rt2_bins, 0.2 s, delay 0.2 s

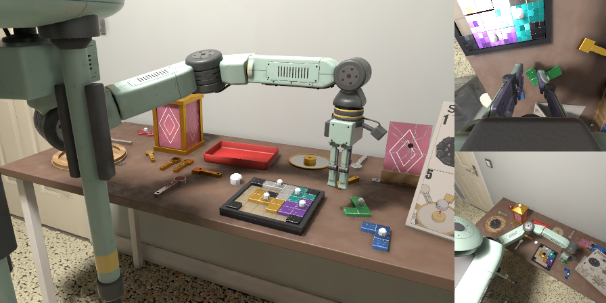R 405 -598 88, -1 1 -100, 92 -39 -1, 27. Base. Camera -448 -530 451, 91 23 -34, 24 -97 -1

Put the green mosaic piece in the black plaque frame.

0 133 119 119 128 127 137 198 128 128 128
